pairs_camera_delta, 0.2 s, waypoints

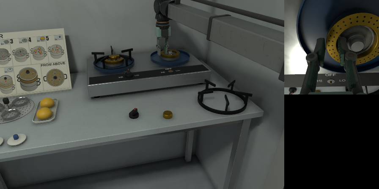R 107 -225 1208, 3 87 49, 98 -13 17, 23. Camera 531, -3 -87 -50

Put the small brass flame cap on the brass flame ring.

position x=+0 y=-8 z=-4 rotation rx=-0.1 ry=+0.0 rz=+0.0
